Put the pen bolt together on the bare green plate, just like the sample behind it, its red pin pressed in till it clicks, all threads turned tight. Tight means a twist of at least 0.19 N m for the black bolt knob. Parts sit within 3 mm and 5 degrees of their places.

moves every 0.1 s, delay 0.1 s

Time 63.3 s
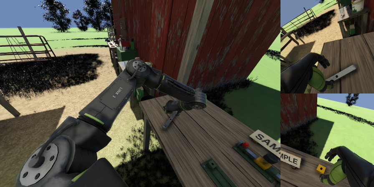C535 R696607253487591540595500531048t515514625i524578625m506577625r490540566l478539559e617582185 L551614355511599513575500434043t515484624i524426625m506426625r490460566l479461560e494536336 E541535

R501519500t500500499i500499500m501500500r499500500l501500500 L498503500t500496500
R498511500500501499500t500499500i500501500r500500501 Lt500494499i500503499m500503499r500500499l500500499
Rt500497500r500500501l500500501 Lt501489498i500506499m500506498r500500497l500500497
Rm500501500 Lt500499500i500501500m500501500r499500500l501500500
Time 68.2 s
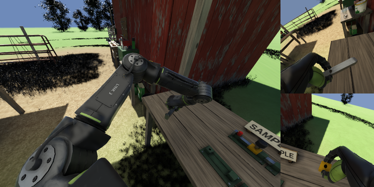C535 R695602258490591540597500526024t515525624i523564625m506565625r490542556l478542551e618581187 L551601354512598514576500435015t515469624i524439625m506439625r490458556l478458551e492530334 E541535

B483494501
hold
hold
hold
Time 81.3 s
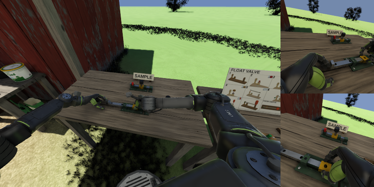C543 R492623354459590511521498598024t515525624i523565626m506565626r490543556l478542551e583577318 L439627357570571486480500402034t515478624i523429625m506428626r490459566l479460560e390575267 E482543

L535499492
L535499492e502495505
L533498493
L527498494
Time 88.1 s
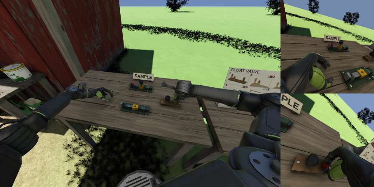C543 R562619362500600500551500586011t515532624i524558626m507558626r490540564l479539558e613561298 L447619367575564484480500402034t515478624i524428626m506428626r490459566l479460560e400575277 E482543

R498462499r500500497
R495457498r500500497l500500498
R488461498m500492497r500500497l500500498e492490511
R479471498 Le500496502
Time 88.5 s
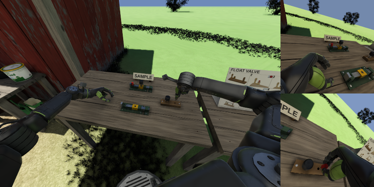C543 R560603362500600501551500586010t515532624i523557626m506557626r490540560l479539554e612557299 L447619367575564484480500402034t515478624i524428626m506428626r490459566l479460560e400575277 E482543

R467481498r500501498l500501498
R456488497
R448494496
R443497495r500501499l500501499e456501535
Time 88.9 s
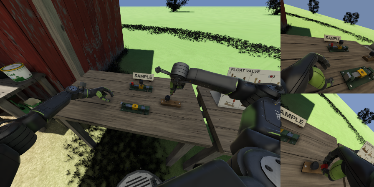C543 R548596361500600500551500586010t515532624i523557626m507557626r490541558l479540552e605556308 L447619367575564484480500402034t515478624i524428626m506428626r490459566l479460560e399573277 E482543

R441499495e453489533
R441499495e450478530
R442499496500500500500r499501499l500501499e449470524
R442499496e444468520
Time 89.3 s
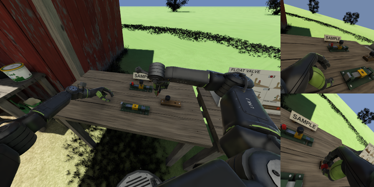C543 R520596360500600500551500586010t515532624i523557626m507557626r490542557l478541551e580549324 L447619366575564484480500402034t515478624i524428626m506428626r490459566l479460560e400573277 E482543

R442498495e443467514
R442498495e440473509
R442498496e441484505
R443498496
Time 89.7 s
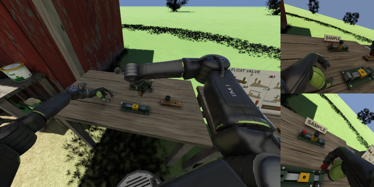C543 R495596358501600500551500586010t515532624i523557626m507557626r490542556l478542551e555538328 L447619366576564484480500402034t515478624i524428626m506428626r490459566l479460560e400573277 E482543

R449500496
R458501496
R471505497
R484511498
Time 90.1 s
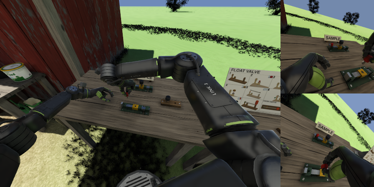C543 R475597357501600500551500586010t515532624i523557626m507557626r490542556l478542551e537539327 L447619366576564484480500402034t515478624i524428626m506428626r490459566l479460560e400573277 E482543

R494518499
R499523499
R502523499
R502520499
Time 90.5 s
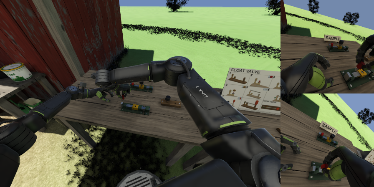C543 R472605357500600500551500586010t515532624i523557626m507557626r490542556l478542551e534544328 L447619366576564484480500402034t515478624i524428626m506428626r490459566l479460560e400573277 E482543

R501511499
hold
hold
hold
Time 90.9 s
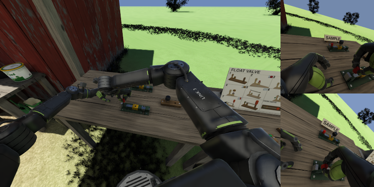C543 R472610357500600500551500586010t515532624i523557626m507557626r490542556l478542551e534546328 L447619366576564484480500402034t515478624i524428626m506428626r490459566l479460560e400573277 E482543

hold
hold
R503499500
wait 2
Ri499493498m499492496r500501499
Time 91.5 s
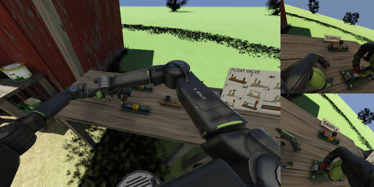C543 R472610357500600500551500586010t515532624i523557626m507557626r490542556l478542551e534546328 L447619366576564484480500402034t515478624i524428626m506428626r490459566l479460560e400573277 E482543

hold
hold
R502503500497499501500
R503507501495499501500
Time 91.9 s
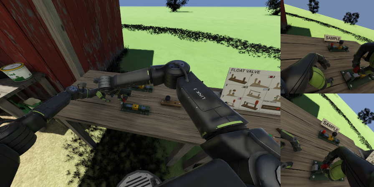C543 R472610357500600500551500586010t515532624i524557626m506557626r490543556l478542551e534546328 L447619366576564484480500402034t515478624i524428626m506428626r490459566l479460560e400573277 E482543

R503509501495499501500
R502509500
R502509500
R501510499
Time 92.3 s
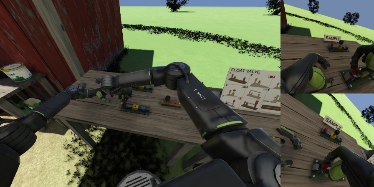C543 R473613358499600494550506586010t515532624i524557626m506556625r490543556l478542551e536548328 L447619366576564484480500402034t515478624i524428626m506428626r490459566l479460560e400573277 E482543

R502510498499500500500
R502510498
hold
Ri499495498m500495498
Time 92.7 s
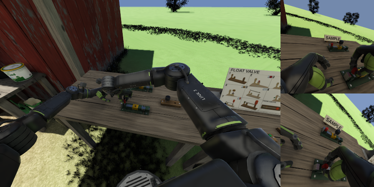C543 R473614358498600494550506586010t516531624i524556625m506555625r490543556l478542551e536549329 L447619367576564485480500402034t515478624i524428626m506428626r490459566l479460560e400573277 E482543

R502506497
R502501497
R502497498
R502494498
